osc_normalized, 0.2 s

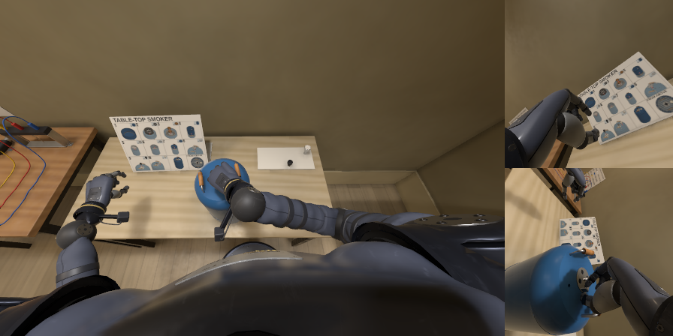R 371 31 313, 43 -18 -89, 66 74 17, 4, tips 15 32 124, 15 62 125, 7 42 72, -10 41 63, -22 40 58. L 458 407 261, 58 0 -82, -82 0 -58, 17, tips 16 -25 124, 15 -69 125, 7 -44 74, -10 -40 65, -21 -40 59. Base. Head -10 60. Camera 116 -11 823, 49 -9 -87, -17 -98 0

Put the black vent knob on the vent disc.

[0.000, 0.000, 0.000, 0.000, 0.000, 0.000, 0.90, 0.000, 0.000, 0.000, 0.000, 0.000, 0.000, 0.000, 0.006, 0.012, 0.000, -0.007, 0.012, 0.003, -0.008, 0.011, 0.000, 0.000, 0.000, 0.000, 0.000, 0.000, 0.66, 0.000, 0.000, 0.000, 0.000, 0.000, 0.000, 0.000, 0.000, 0.000, 0.000, 0.000, 0.000, 0.000, 0.000, 0.000, 0.000, 0.000, 0.000, 0.000, 0.000]
